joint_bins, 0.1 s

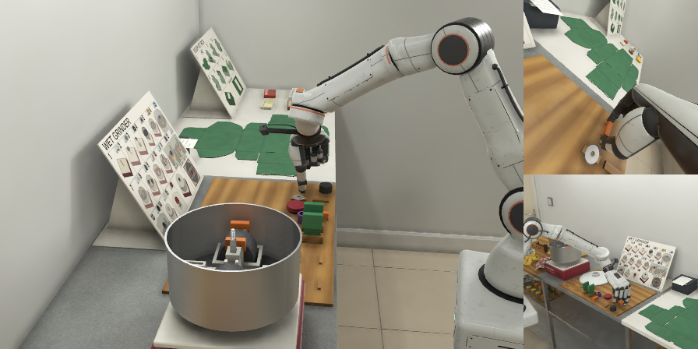R joints 20 27 98 -61 52 71, 618 -319 817, -7 -1 -100, 26 -96 -1, 15, tips 21 40 176, 21 92 178, 9 62 94, -14 58 84, -30 58 76. Torso joints 398. Base. Camera 266 1207 1541, 27 -87 -41, -95 -30 1

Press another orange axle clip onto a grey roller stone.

125 122 131 129 130 124 1 128 128 128 128 128 128 128 128 128 128 128 128 128 128 128 128 128 128 128
